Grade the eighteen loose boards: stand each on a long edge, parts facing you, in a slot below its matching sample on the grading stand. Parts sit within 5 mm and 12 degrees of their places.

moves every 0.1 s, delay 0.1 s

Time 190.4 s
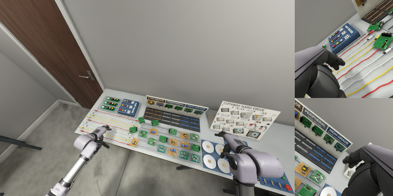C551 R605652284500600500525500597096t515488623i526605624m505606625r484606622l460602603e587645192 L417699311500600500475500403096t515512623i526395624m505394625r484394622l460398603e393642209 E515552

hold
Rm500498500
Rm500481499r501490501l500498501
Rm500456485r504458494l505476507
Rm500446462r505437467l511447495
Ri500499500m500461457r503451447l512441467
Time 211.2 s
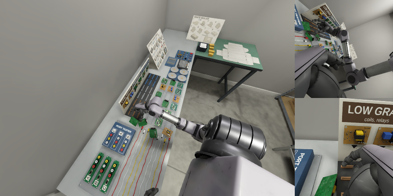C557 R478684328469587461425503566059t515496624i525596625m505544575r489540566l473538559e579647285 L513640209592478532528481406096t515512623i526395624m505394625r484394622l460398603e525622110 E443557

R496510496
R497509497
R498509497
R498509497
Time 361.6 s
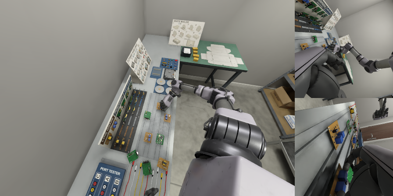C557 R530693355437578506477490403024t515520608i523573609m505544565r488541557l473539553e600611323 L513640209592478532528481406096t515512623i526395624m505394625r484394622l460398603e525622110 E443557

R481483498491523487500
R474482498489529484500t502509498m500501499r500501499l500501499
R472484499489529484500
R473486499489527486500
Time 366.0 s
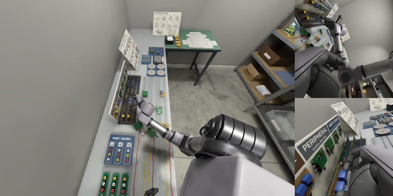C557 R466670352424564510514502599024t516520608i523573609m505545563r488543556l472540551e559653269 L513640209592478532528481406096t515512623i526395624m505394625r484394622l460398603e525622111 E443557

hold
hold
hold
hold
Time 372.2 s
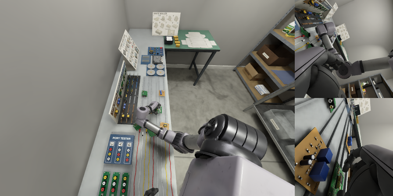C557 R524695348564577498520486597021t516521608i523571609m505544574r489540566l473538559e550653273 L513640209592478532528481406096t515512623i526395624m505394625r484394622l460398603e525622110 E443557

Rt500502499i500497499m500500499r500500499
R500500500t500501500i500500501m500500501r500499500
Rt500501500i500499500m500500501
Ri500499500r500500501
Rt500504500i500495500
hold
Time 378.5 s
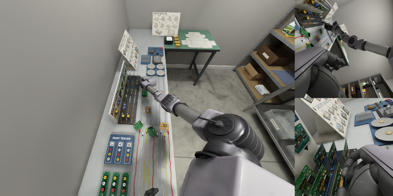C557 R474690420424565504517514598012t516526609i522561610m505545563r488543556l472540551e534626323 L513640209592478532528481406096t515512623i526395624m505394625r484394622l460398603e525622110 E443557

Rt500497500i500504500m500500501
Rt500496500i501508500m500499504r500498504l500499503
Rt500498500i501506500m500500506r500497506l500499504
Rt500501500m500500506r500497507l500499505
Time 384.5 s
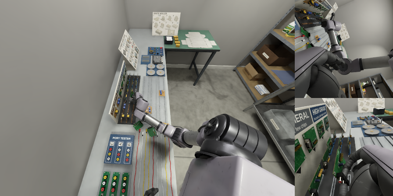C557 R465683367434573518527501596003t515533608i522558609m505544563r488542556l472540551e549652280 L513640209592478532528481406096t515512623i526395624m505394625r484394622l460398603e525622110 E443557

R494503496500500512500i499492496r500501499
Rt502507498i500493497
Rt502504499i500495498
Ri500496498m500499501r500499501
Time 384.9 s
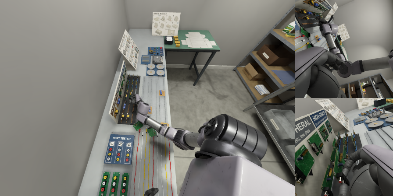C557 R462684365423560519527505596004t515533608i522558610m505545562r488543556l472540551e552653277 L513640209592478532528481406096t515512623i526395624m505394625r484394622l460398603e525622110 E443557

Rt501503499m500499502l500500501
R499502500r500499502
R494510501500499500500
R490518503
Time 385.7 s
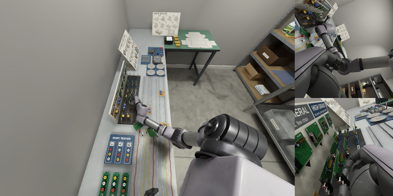C557 R459692366423561518527505596004t515532608i522558610m505544564r488542558l472540552e548652278 L513640209592478532528481406096t515512623i526395624m505394625r484394622l460398603e525622110 E443557

R500505500496500500500
R500504502492500500500
hold
R499501500498500500500
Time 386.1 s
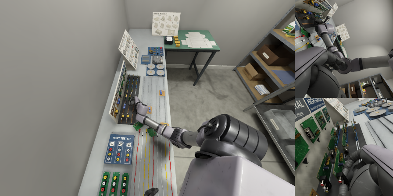C557 R459694366422561514527512596004t515532608i522557609m505544565r488542558l472540552e547652279 L513640209592478532528481406096t515512623i526395624m505394625r484394622l460398603e525622110 E443557

Rt501505498
Rt501506498i500495498m500500499
Rt501505498i500496498r500500499
Rt500501500i500499500r500500499
Rt500499500i500501500m500500501r500500501
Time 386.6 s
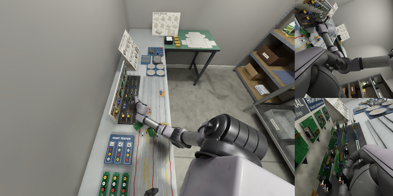C557 R459694366422561514527512596004t515532608i522557609m505544564r488542557l472540552e547652279 L513640209592478532528481406096t515512623i526395624m505394625r484394622l460398603e525622110 E443557

Rr500500501
Rt500499500i500501500
Rt500499500i500501500
Rt500496500i500503500
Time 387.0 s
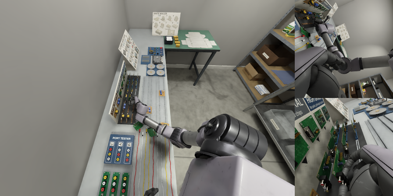C557 R459694366422561514527512596006t515531608i522559609m505544565r488542558l472540552e547652279 L513640209592478532528481406096t515512623i526395624m505394625r484394622l460398603e525622110 E443557

Ri500504500
Rt500498500m500500501r500500501l500499501
Rt500501500i500502500m500499505r500499504l500499504
R502499500m500500506r500499505l500499504
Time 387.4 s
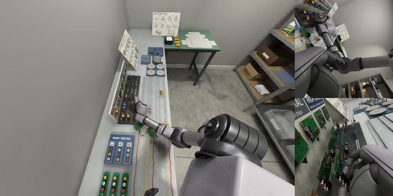C557 R459694366422561514527512596011t515528608i522563609m505544567r488542560l473539554e547652279 L513640209592478532528481406096t515512623i526395624m505394625r484394622l460398603e525622110 E443557

R509499500m500500506r500499505l500499504
R517499499501499499500m500500504r500499504l500499503
R522492495507492495500l500499503
R522486490513484491500
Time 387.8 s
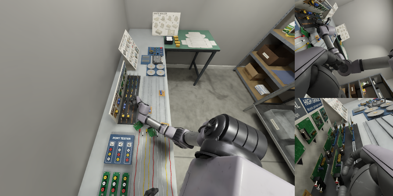C557 R464693365423562513525510596010t515529608i522564609m505544573r489540565l473538558e551652279 L513640209592478532528481406096t515512623i526395624m505394625r484394622l460398603e525622110 E443557

R520486483518478487500t501500500
R519488478523473484500
R518491474525470483500
R516493473524470483500
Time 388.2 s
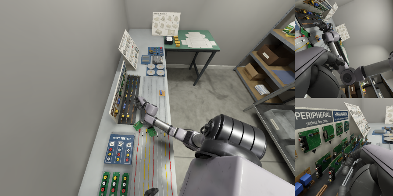C557 R473688357434575508488479597010t516529608i522564609m505544574r489540565l473538559e566652276 L513640209592478532528481406096t515512623i526395624m505394625r484394622l460398603e525622110 E443557

R515495473524471484500
R515496473524471484500
R515497472525471483500
R514497471525470482500
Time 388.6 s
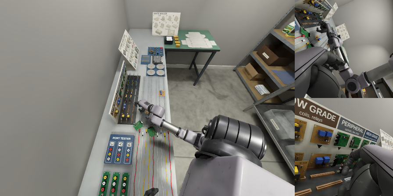C557 R480686345450586513441456568010t516529608i522564609m505544574r489540565l473538559e580650272 L513640209592478532528481406096t515512623i526395624m505394625r484394622l460398603e525622110 E443557

R513498471525470482500
R513499472524470482500
R513499473524470482500
R512500473524470482500
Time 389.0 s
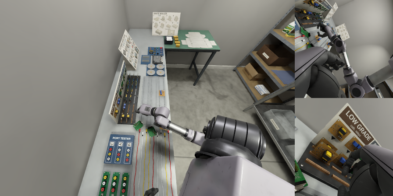C557 R488685331467589531408463510010t516529608i522564609m505544574r489540565l473538559e592646269 L513640209592478532528481406096t515512623i526395624m505394625r484394622l460398603e525622110 E443557

R511501474524469482500
R510502477524470483500
R508503483523472484500
R505504488519476486500
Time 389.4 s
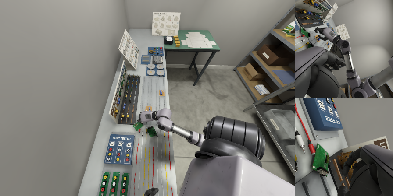C557 R492685323471583547407488465010t516529608i522564609m505544574r489540565l473538559e593645265 L513640209592478532528481406096t515512623i526395624m505394625r484394622l460398603e525622110 E443557

R502503494511486491500
hold
hold
hold
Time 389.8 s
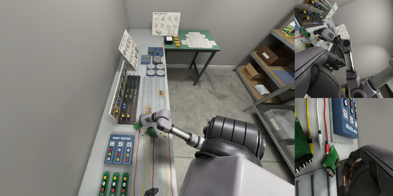C557 R493686321471579554414504449010t516529608i522564609m505544574r489540565l473538559e591646262 L513640209592478532528481406096t515512623i526395624m505394625r484394622l460398603e525622110 E443557

R500500500500500500500
R495504498i500501500
R487512494500499501500
R484517493
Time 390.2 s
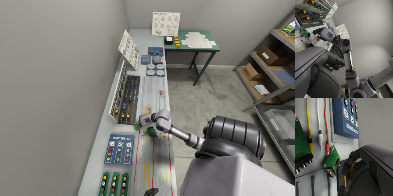C557 R491687320471579554414504448010t516529608i522564609m505544574r489540565l473538559e590647261 L513640209592478532528481406096t515512623i526395624m505394625r484394622l460398603e525622110 E443557

R490518495499500501500
R496516498
R500512500
R501508500
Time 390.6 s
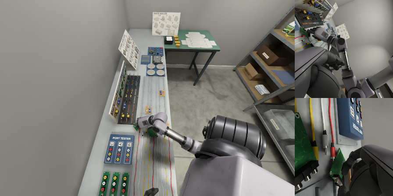C557 R487695318470579553415502448010t516529608i522564609m505544574r489540565l473538559e583649257 L513640209592478532528481406096t515512623i526395624m505394625r484394622l460398603e525622110 E443557

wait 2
R500500500
hold
Rt500503500i500497500
Rt500505500i500495500
hold
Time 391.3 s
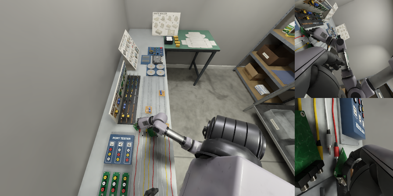C557 R488696318470579553415502448009t516529608i522564609m505544574r489540565l473538559e583649257 L513640209592478532528481406096t515512623i526395624m505394625r484394622l460398603e525622110 E443557

Ri500495500
Rt500502500i500495500
Rt500502500i500495500
Rt500500499i500499499
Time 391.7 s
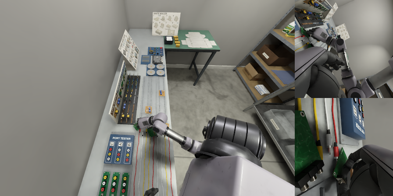C557 R488696318470579553415502448002t516534609i522558610m505544574r489540565l473538559e583649257 L513640209592478532528481406096t515512623i526395624m505394625r484394622l460398603e525622110 E443557

Rt501502498i500498498m500500498r500500498l500500498
Rt501505496i500496496m500500497r500500497
Rt501506497i500495497m500500497r500500497l500500497
Rt500506498m500500497r500500497
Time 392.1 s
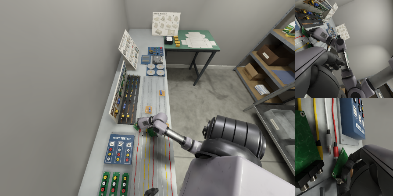C557 R488696318470579553415502448001t516534608i522557609m505544572r489540564l473538558e583649257 L513640209592478532528481406096t515512623i526395624m505394625r484394622l460398603e525622110 E443557

Rt500503499i500497499m500500497r500500497l500500498
Rm500500497r500500497l500500498
Rt501503499m500500497r500501498l500500498
Ri500496499m500500497r500501498l500501498
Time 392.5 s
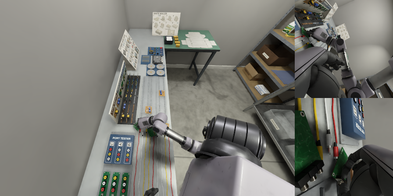C557 R488696318470579553415502448001t515534608i522557609m505544568r489540560l473538555e583649257 L513640209592478532528481406096t515512623i526395624m505394625r484394622l460398603e525622110 E443557

hold
R500496500
R500492501500501500500
R501490506495505503500
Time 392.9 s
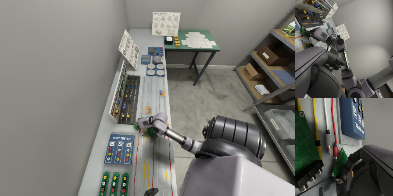C557 R488695318470579553415502448001t515534608i522556610m505544565r488541558l473539553e583649257 L513640209592478532528481406096t515512623i526395624m505394625r484394622l460398603e525622110 E443557

R501489513489511507500
R502489526482519510500
R501490536476524513500
R500492542475526514500t501505498i500496497m500501500r500501500l500501499
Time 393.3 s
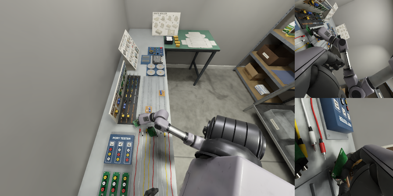C557 R488691324471585545407487464001t515534608i522556610m505544565r488541558l473539553e588647266 L513640209592478532528481406096t515512623i526395624m505394625r484394622l460398603e525622110 E443557

R499494544475526514500t501506498i500495497m500501499r500501499
R497496543475526514500i500494497m500501498l500501498
R496497544474527514500t501507497i499494496r500501498
R495497544474527514500t501508497i499493496
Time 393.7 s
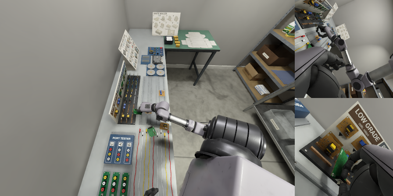C557 R488688342465591522408462512002t515534608i522556610m505545564r488542557l472540552e592643285 L513640209592478532529481406096t515512623i526395624m505394625r484394622l460398603e525622110 E443557

R495497545474527514500t501509496
R493497545474528514500i499492495
R492497544474528514500
R491497541475527514500t502509496
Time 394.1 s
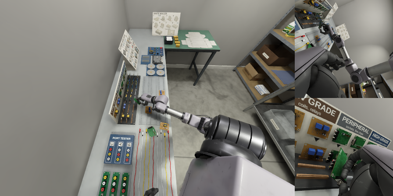C557 R485687362451587502432460562002t515534608i522556610m505545563r488543556l472540551e587642294 L513640209592478532529481406096t515512623i526395624m505394625r484394622l460398603e525622110 E443557

R491497540475527514500
R490497538475527513500
R489497535475527513500
R489498527476525513500
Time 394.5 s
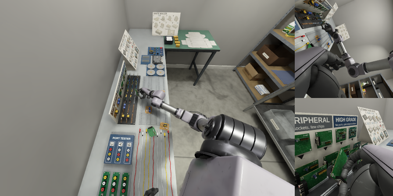C557 R480684379433574494471481594002t515534608i522556610m505545563r488543556l472540551e576643300 L513640209592478532528481406096t515512623i526395624m505394625r484394622l460398603e525622110 E443557

R491500518479522511500
R495501509487514506500
Rt502508497i500493496m500500499
Rt501505498i499495498
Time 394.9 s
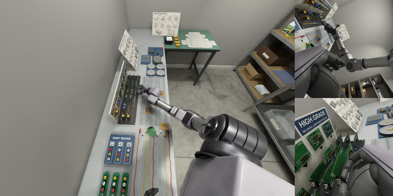C557 R476683388421561496501508600002t515534608i522556610m505545563r488543556l472540551e567644303 L513640209592478532528481406096t515512623i526395624m505394625r484394622l460398603e525622110 E443557

Ri500496498m500500501r500500501
Rl500500501
hold
R497505500499500501500m500499501r500499501
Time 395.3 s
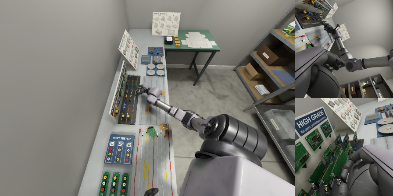C557 R476683388421561497502508600002t515534609i522556610m505545564r488543556l472540551e567644302 L513640209592478532528481406096t515512623i526395624m505394625r484394622l460398603e525622110 E443557

R491513502496498503500
R489517503495497504500
R493515502i500495497
R498512499t501506498
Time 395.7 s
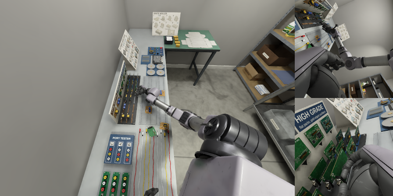C557 R473688388418557492499513599001t515534609i522556610m505544565r488542557l472540552e562644304 L513640209592478532528481406096t515512623i526395624m505394625r484394622l460398603e525622110 E443557

R500510497t501505498i500496498
R500507498498500500500
R500504501494500500500
R500502503493500500500
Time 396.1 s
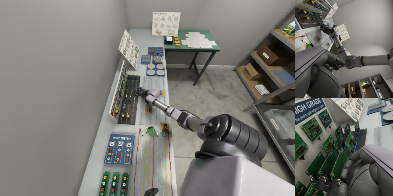C557 R472692388418557491499514599001t515534609i522556610m505544565r488542557l472540552e560644303 L513640209592478532528481406096t515512623i526395624m505394625r484394622l460398603e525622110 E443557

hold
hold
hold
R500501500499500500500t501502499i500498499
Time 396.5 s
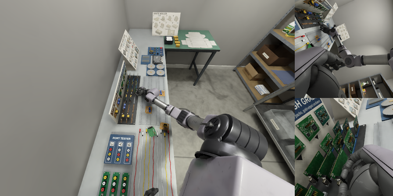C557 R472693388418556487499521598001t515534609i522556610m505544565r488542557l472540552e559643305 L513640209592478532528481406096t515512623i526395624m505394625r484394622l460398603e525622110 E443557

Rt500501500i500499500
Rt500499500i500501500
R500500499
Rt500498500i500502500
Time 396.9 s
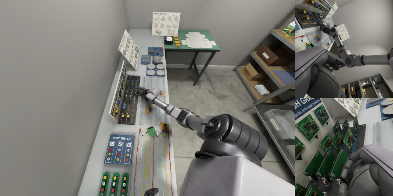C557 R472693388418556487499521598002t516534609i522556610m505544565r488542557l472540552e559643305 L513640209592478532528481406096t515512623i526395624m505394625r484394622l460398603e525622110 E443557

Rt500498500i500502500
Rt500495500i500505500
Rt500497500i501505500m500499504r500499504l500499503
Rm500500506r500499505l500499504
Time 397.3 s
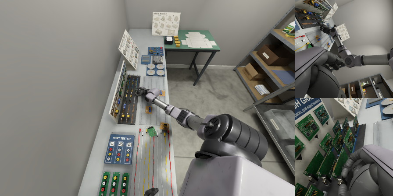C557 R472693388418556487499521598006t515531609i522559610m505544565r488542557l472540552e559643305 L513640209592478532528481406096t515512623i526395624m505394625r484394622l460398603e525622110 E443557

Rm500500506r500499506l500499505
R503498500500500499500m500500505r500499505l500499504
R508494500501500498500m500500504l500499503
R517489500502499491500
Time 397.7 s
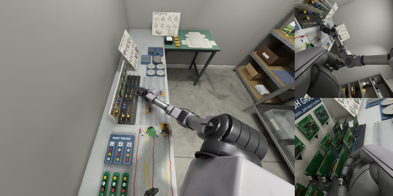C557 R473692388418556487499521598009t515529609i522563610m505543572r489540564l473538558e560643305 L513640209592478532528481406096t515512623i526395624m505394625r484394622l460398603e525622110 E443557

R529486500502499480500
R539485500503499470500
R545488500505499465500
R548490501505498462500
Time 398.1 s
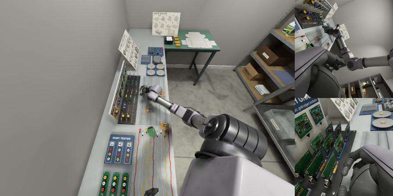C557 R485688388437577488503517598009t515529609i522563610m505544574r489540566l473538559e569641307 L513640209592478532528481406096t515512623i526395624m505394625r484394622l460398603e525622110 E443557

R549493501505498461500
R547495501505498461500
R545497500504499461500
R543499500504499461500
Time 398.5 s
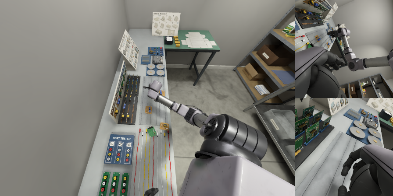C557 R508685389489599495508506600009t515529609i522563610m505544574r489540566l473538559e571640308 L513640209592478532528481406096t515512623i526395624m505394625r484394622l460398603e525622110 E443557

R541500500505499460500
R535502499505499462500
R526505499504499465500
R515505499502499475500
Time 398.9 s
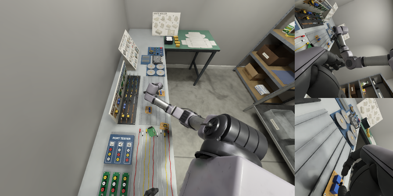C557 R528684389545589503507494600009t515529609i522563610m505544574r489540566l473538559e562643304 L513640209592478532528481406096t515512623i526395624m505394625r484394622l460398603e525622110 E443557

R506503499501499487500
hold
hold
hold
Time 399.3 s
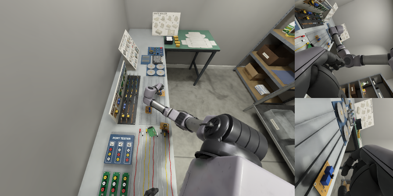C557 R533685389564577505504490599009t515529609i522563610m505544574r489540566l473538559e557644302 L513640209592478532528481406096t515512623i526395624m505394625r484394622l460398603e525622110 E443557

R500502502t500498500i500503500
R501504505t500494500i501506500
R502504506t500491500i501509500
R502504505t500489500i501510500
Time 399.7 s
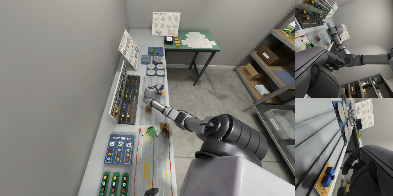C557 R534686391564577505504490599018t515524609i523569610m505544574r489540566l473538559e556644303 L513640209592478532528481406096t515512623i526395624m505394625r484394622l460398603e525622110 E443557

R502504505t500489503i501511503
R502504505
R501504505
R501505504
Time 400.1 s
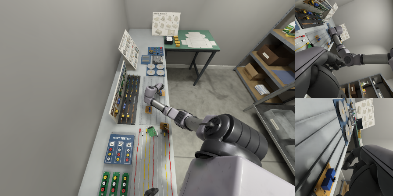C557 R534688393564577505504490599033t515513612i524580613m505544574r489540566l473538559e556644304 L513640209592478532528481406096t515512623i526395624m505394625r484394622l460398603e525622110 E443557

R501506504
R502506504
R501510503
R500513501
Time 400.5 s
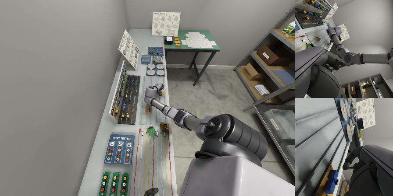C557 R535690394564577505504490599034t515513612i524580613m505544574r489540566l473538559e554643305 L513640209592478532528481406096t515512623i526395624m505394625r484394622l460398603e525622110 E443557

R500513500
R500510500
R500505500
hold
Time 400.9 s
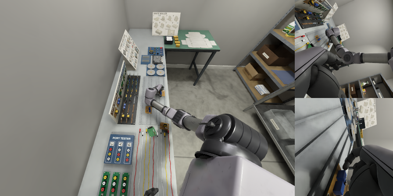C557 R535695395564577505504490599034t515513612i524580613m505544574r489540566l473538559e552643305 L513640209592478532528481406096t515512623i526395624m505394625r484394622l460398603e525622110 E443557

hold
Rt500502498i500498498
Rt500505497i499495497
Rt500505497
Rt500504498i500496498
Rt500504499i500496499
